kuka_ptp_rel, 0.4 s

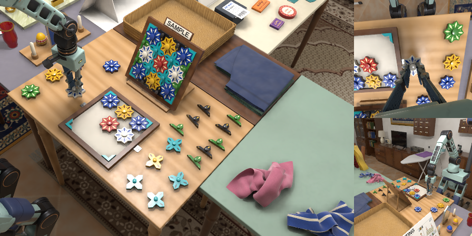R joints 13 31 13 115 -11 35 -4, 471 -19 89, 1 0 -100, -20 98 0, 21. Torso joints 347. Base. Camera -37 -828 1142, 50 33 -80, 65 -75 9

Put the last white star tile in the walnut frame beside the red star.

PTP_REL {A1 9.11, A2 2.17, A3 -0.35, A4 -1.93, A5 0.13, A6 -0.29, A7 -10.51}
GRIP(12.9)
